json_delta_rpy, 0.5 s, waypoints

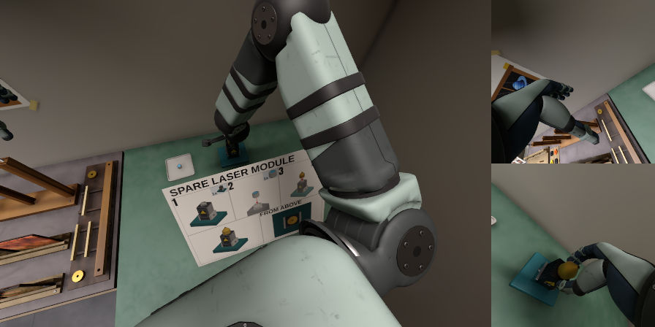R 504 -192 110, 0 1 -100, 92 -39 -1, 36, tips 12 15 105, 20 64 106, 5 63 106, -8 34 55. L 524 213 425, 0 0 -100, -100 0 0, 81, tips 13 10 103, 18 -89 104, 3 -89 105, -11 -90 102. Base. Head -29 60. Camera 113 -32 684, 43 -24 -87, -48 -88 0

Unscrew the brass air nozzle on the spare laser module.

{"right": {"position": {"x": 1.7, "y": 0.3, "z": -0.5}, "rotation": {"roll": -1.0, "pitch": -0.2, "yaw": -62.6}, "thumb": {"thumb_x": -0.2, "thumb_y": 0.1, "thumb_z": 0.0}, "index": {"index_x": 0.0, "index_y": 0.1, "index_z": 0.0}, "middle": {"middle_x": 0.0, "middle_y": -0.1, "middle_z": 0.0}, "ring": {"ring_x": 0.0, "ring_y": -0.1, "ring_z": -0.5}}, "left": {"position": {"x": -0.1, "y": 0.3, "z": 0.0}, "rotation": {"roll": -0.1, "pitch": 0.0, "yaw": 0.0}}, "base": {"forward": -0.1, "left": 0.0, "turn_left": 0.0}}
